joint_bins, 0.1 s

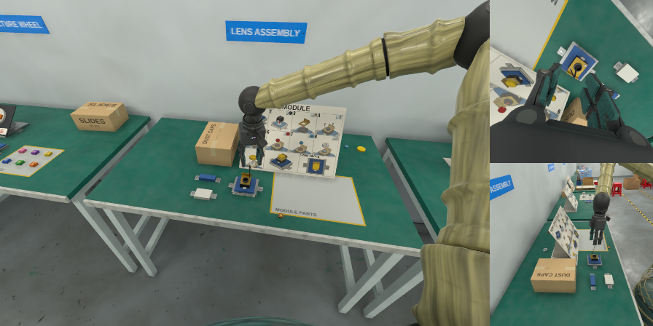R joints 128 38 44 110 -71 -61 -118, 721 -194 161, 8 -1 -100, 10 99 0, 46. Torso joints 609. Base. Camera 132 -22 666, 73 -19 -65, -25 -97 0

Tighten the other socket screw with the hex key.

126 127 128 129 124 127 128 75 129 128 128 128
